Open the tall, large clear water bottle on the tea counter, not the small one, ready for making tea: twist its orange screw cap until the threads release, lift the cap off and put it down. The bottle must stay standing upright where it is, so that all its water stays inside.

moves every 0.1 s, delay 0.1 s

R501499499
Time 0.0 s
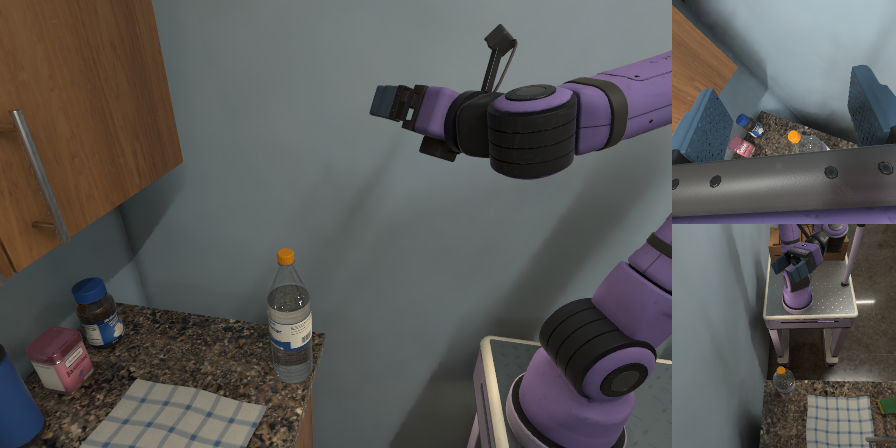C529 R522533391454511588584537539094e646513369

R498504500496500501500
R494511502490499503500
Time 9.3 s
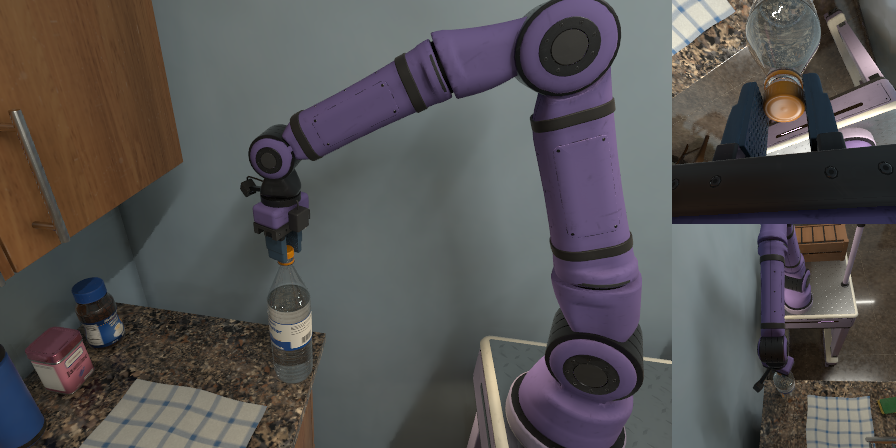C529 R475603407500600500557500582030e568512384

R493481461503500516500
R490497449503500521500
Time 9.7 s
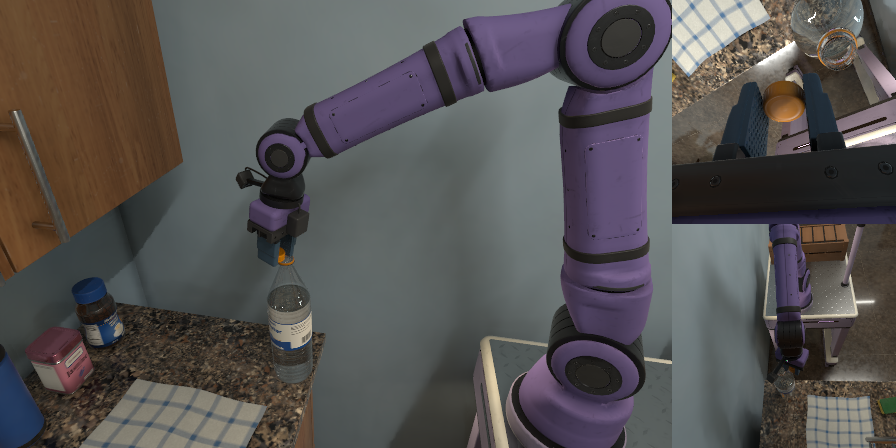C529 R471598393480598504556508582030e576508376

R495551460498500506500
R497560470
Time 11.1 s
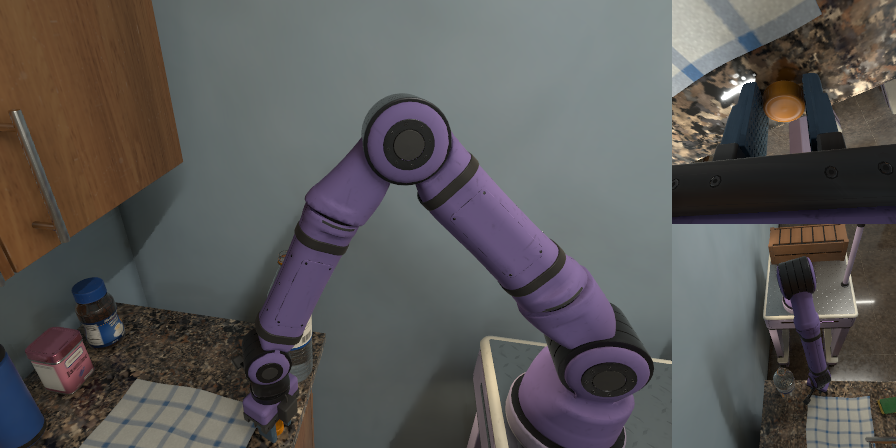C529 R469679370500600500557500582030e521540379

R501504499
hold
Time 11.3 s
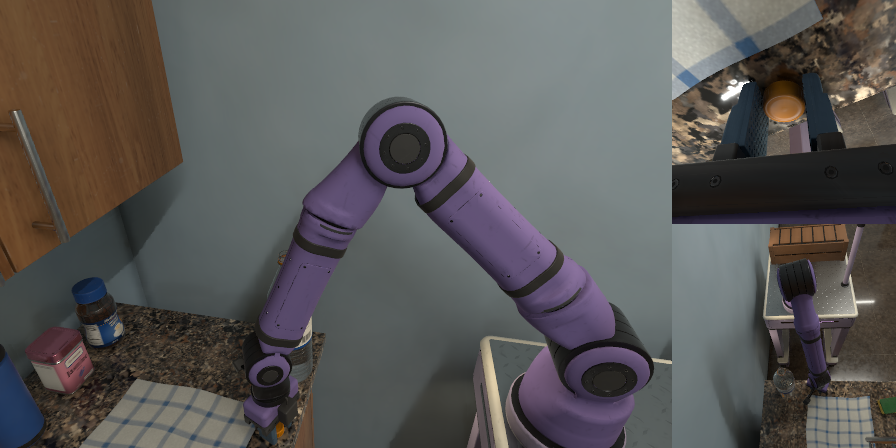C529 R469681370500600500557500582030e520540379

hold
R501501500500500500516
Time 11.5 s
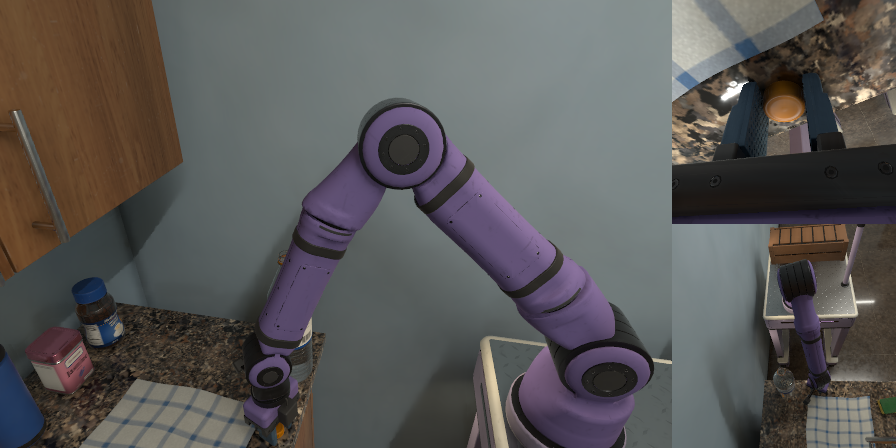C529 R469681370500600500557500582030e519541379

hold
hold
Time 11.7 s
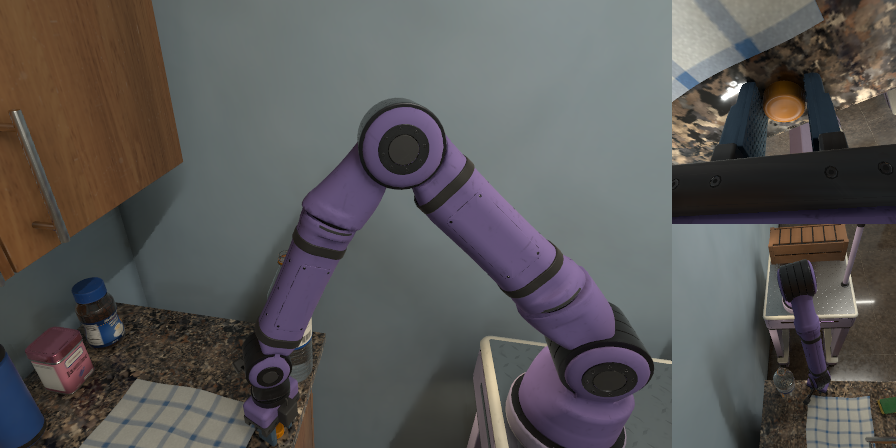C529 R469681370500600500557500582043e519541379

hold
R501495500
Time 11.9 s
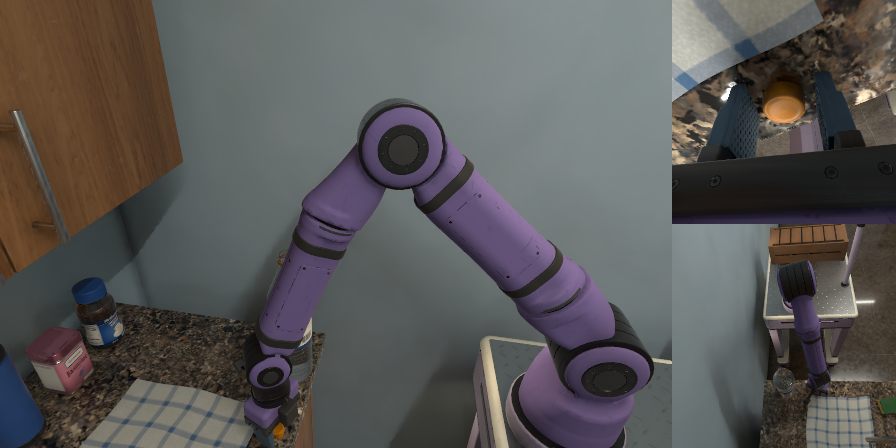C529 R469681370500600500557500582046e519541379

R501488499
R501477497500500503540
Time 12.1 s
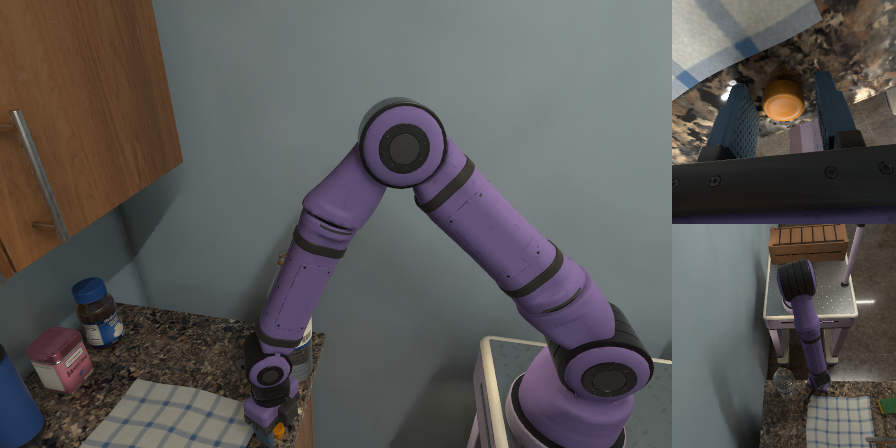C529 R469680370500600500557500582046e520540380

R503466495500500507540
R504461492500500511535
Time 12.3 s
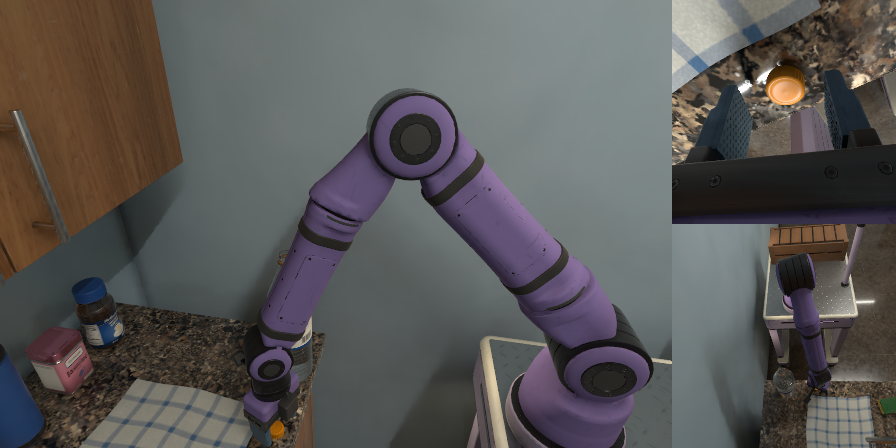C529 R469674369497600500557502582070e523537379

R504465489501500515500
R506469486501500516500
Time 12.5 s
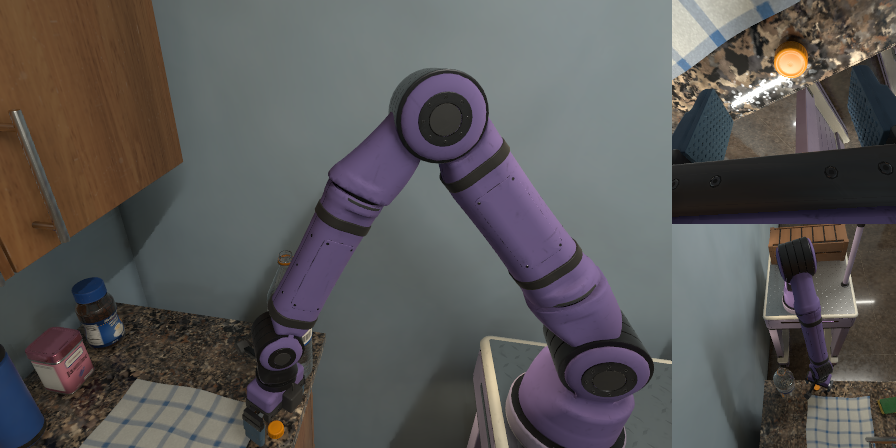C529 R470666368487599500557507582094e530531377

R509471484500500515500
R509476485500500511500
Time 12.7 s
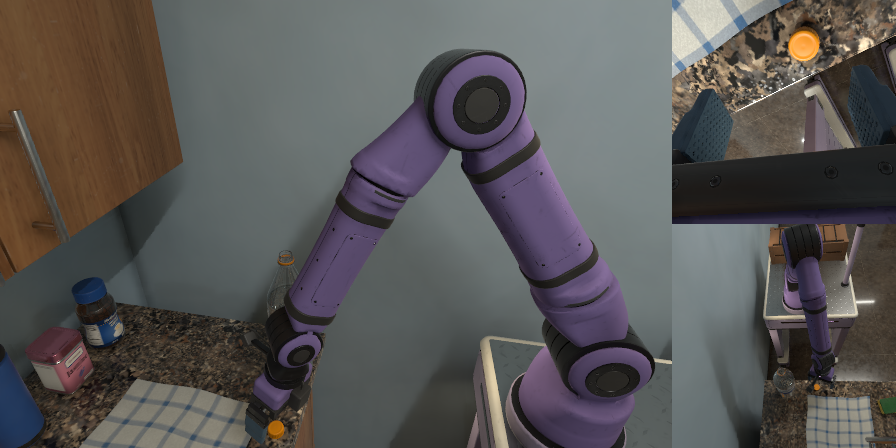C529 R471660364476597501556513582094e537525372

R508482487500500506500
R506490491
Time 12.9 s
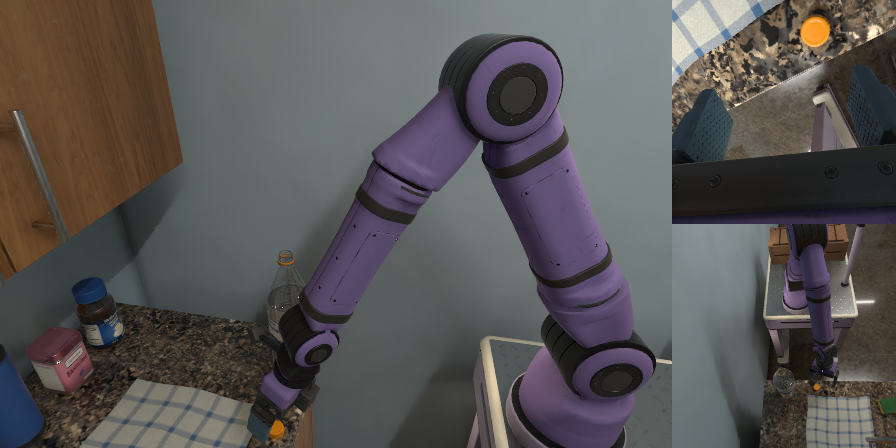C529 R473655361469595501554517582094e543521367

R503496496500500501500
hold
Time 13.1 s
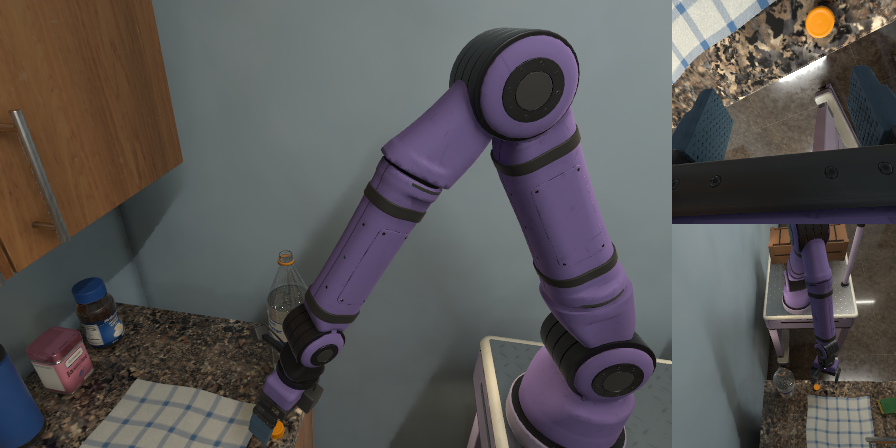C529 R474654359468595501554517582094e546519365

hold
hold
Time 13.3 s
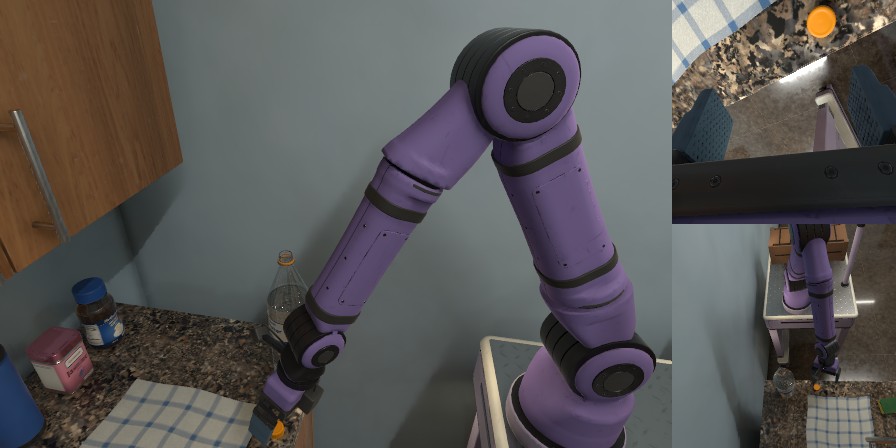C529 R473654359467594501554518582094e546519364

hold
hold
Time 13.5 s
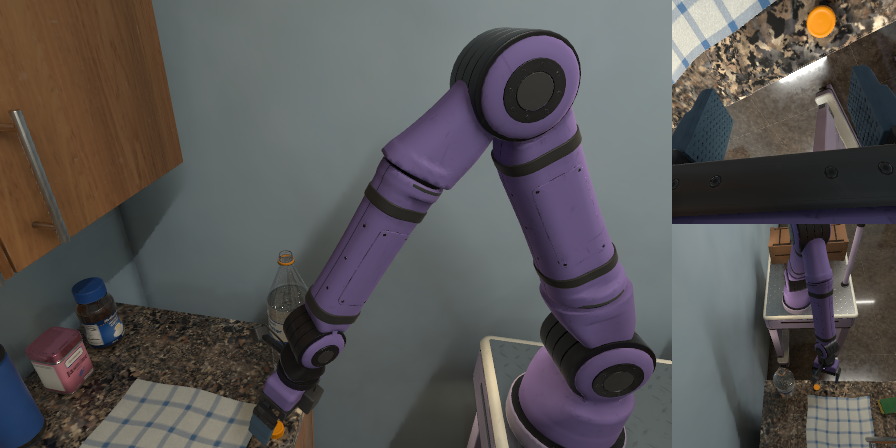C529 R474654359467594501554518582094e546519364

hold
hold
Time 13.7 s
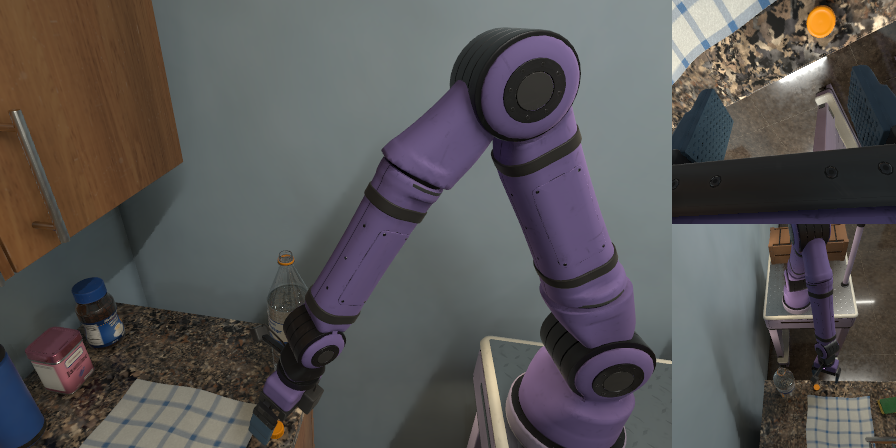C529 R474654359467594501554518582094e546519364

hold
hold
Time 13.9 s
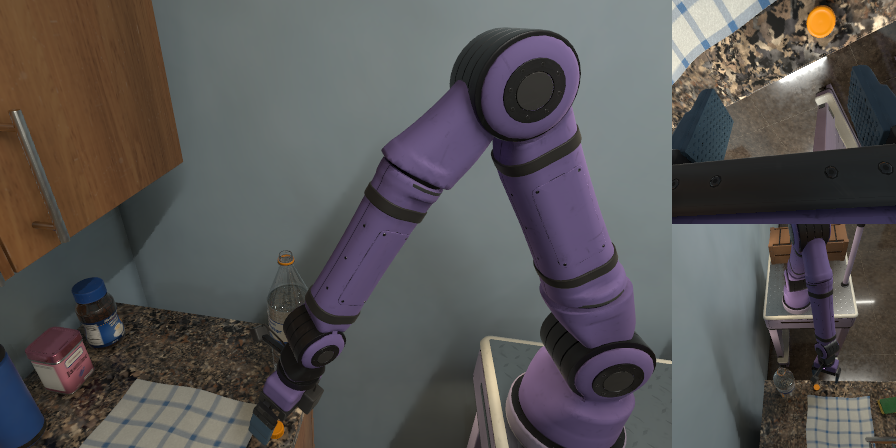C529 R474654359467594501554518582094e546519364

done
